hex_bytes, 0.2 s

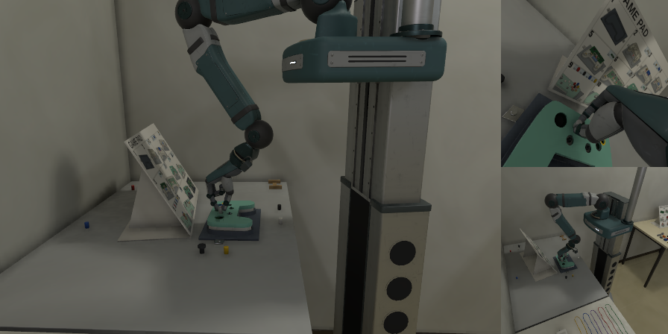R -89 336 946, 2 100 5, -95 0 31, 0, tips 15 37 124, 16 58 125, 7 44 63. Base. Camera 1178, 0 23 97, 100 1 0

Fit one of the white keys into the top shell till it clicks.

81D8028047FF7F97EBFFF800800800800800800800800800800800800
